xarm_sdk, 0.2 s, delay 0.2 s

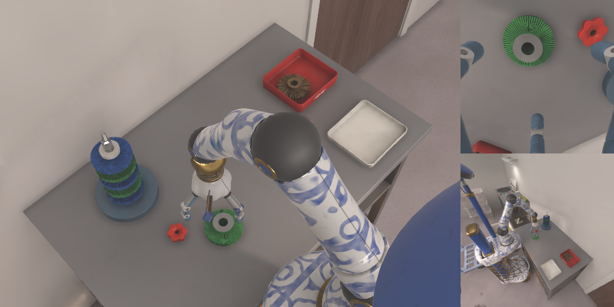R 455 22 139, 0 0 -100, 98 22 0, 122, tips 0 -69 147, 60 34 146, -60 35 147. Base. Camera -2 368 1232, 41 -36 -84, -70 -71 -3
arm.set_servo_cartesian([454.8, 22.3, 139.0, 179.9, 0.1, 102.4])
arm.set_gripper_position(731)
arm.move_thumb(0.0, -68.9, 146.5)
arm.move_index(59.6, 34.3, 146.2)
arm.move_middle(-60.1, 35.0, 146.7)
base.move(0.0, 0.0, 0.0)

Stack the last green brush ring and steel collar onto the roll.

arm.set_servo_cartesian([416.3, 6.1, 83.9, 179.9, 0.1, 102.4])
arm.set_gripper_position(729)
arm.move_thumb(0.0, -68.4, 146.5)
arm.move_index(59.4, 35.0, 146.3)
arm.move_middle(-60.6, 35.6, 146.2)
base.move(0.0, 0.1, 0.0)
